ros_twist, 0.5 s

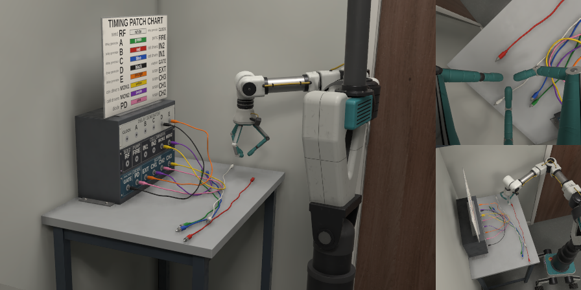R 514 -462 72, 1 -5 -100, 85 53 -1, 23, tips 0 -18 167, 15 9 167, -16 9 168. Base. Camera -414 1269 656, 50 -83 -26, -85 -52 2

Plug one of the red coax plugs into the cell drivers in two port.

twist: {linear: {x: -0.036, y: -0.033, z: -0.032}, angular: {x: 0.05, y: 0.01, z: -0.27}}
gripper: {position: 0.023}
thumb: {thumb_x: 0.000, thumb_y: 0.000, thumb_z: 0.000}
index: {index_x: 0.000, index_y: 0.000, index_z: 0.000}
middle: {middle_x: 0.000, middle_y: 0.000, middle_z: 0.000}
cmd_vel: {linear: {x: 0.000, y: 0.000}, angular: {z: 0.000}}
